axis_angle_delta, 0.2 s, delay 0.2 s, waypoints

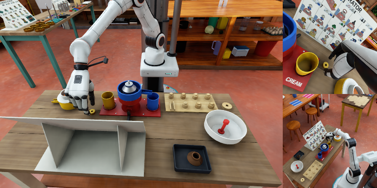R 644 -339 785, 0 1 -100, 100 -1 0, 29, tips 21 31 176, 21 102 178, 9 62 106, -14 57 94, -31 55 84. Camera 1170 -40 1328, -76 -5 -65, -5 100 -2

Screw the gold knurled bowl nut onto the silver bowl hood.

position: 0.0 0.0 -2.4; rotation: -0.46 -0.86 -0.23 0.5; gripper: 3.0; thumb: 0.0 0.0 0.0; index: 0.0 0.0 0.0; middle: 0.0 0.0 0.0; ring: 0.0 0.0 -0.1; little: 0.1 0.0 0.0
